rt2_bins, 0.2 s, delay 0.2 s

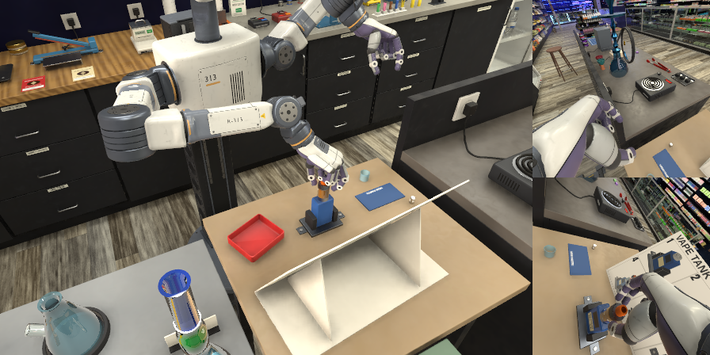R 533 48 149, 0 -1 -100, 76 66 0, 35, tips 15 22 124, 24 72 125, 6 72 125, -10 41 63, -22 40 57. L 420 348 331, 48 -13 -87, -27 -96 0, 31, tips 15 -15 125, 15 -79 125, 6 -43 75, -10 -40 66, -21 -39 60. Base. Camera 1040 -431 743, -66 40 -64, 55 84 -4

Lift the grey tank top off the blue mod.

0 128 128 128 129 129 46 161 128 128 128 128 128 128 128 128 128 128 128 128 127 128 129 128 128 128 128 128 128 174 128 128 128 128 128 128 128 128 128 128 128 128 128 128 128 128 128 128
